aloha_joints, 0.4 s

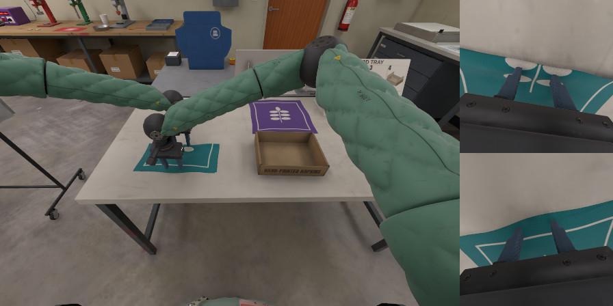R joints 97 3 -112 101 -91 68 -79, 620 234 28, 6 0 -100, 5 100 0, 48. L joints 105 41 -126 104 -82 64 53, 759 226 27, -5 0 -100, -6 -100 0, 50. Torso joints 646. Base. Head 0 45. Camera 147 5 587, 70 0 -71, 0 -100 0
[1.841, 0.723, -2.195, 1.814, -1.434, 1.124, 0.931, 0.46, 1.700, 0.046, -1.953, 1.761, -1.582, 1.186, -1.383, 0.44, 0.646, 0.000, 0.000, 0.000, -0.001, 0.784]

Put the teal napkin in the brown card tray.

[1.793, 0.733, -2.156, 1.808, -1.471, 1.137, 0.941, 0.46, 1.684, 0.041, -1.966, 1.752, -1.597, 1.176, -1.373, 0.44, 0.646, 0.000, 0.000, 0.000, -0.002, 0.782]
